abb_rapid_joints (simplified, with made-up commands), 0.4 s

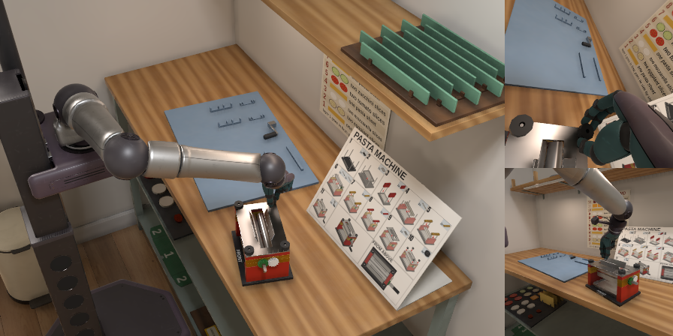R joints 84 79 67 79 144 -56 103, 479 -306 133, -1 -1 -100, 65 76 -1, 17, tips 15 32 124, 23 65 125, 5 64 125, -10 43 56, -22 41 51. Torso joints 843. Base. Camera -104 -1370 1290, 33 68 -65, 89 -45 -1
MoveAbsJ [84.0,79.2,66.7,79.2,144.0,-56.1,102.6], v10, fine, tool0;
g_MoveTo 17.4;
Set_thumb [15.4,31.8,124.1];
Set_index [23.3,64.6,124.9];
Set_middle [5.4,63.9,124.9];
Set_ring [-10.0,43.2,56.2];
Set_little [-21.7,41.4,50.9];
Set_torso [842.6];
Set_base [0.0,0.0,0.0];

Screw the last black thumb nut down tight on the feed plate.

MoveAbsJ [87.7,74.2,62.9,88.8,143.8,-38.8,119.2], v100, fine, tool0;
g_MoveTo 2.7;
Set_thumb [17.8,46.0,118.9];
Set_index [21.8,56.0,122.2];
Set_middle [5.4,57.3,122.5];
Set_ring [-10.3,42.6,56.0];
Set_little [-21.2,41.0,51.2];
Set_base [0.0,0.1,0.0];
